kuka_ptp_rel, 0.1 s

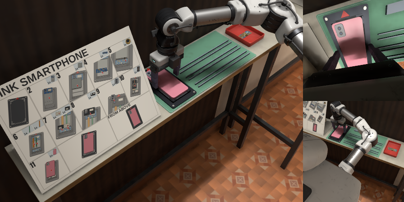R joints 16 105 -87 89 -75 93 -111, 714 276 35, 0 0 -100, 9 -100 0, 88. Torso joints 556. Base. Camera 95 782 783, 55 -40 -74, -58 -81 1

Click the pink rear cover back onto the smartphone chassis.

PTP_REL {A1 0.79, A2 0.83, A3 1.05, A4 0.92, A5 0.93, A6 0.73, A7 0.46}
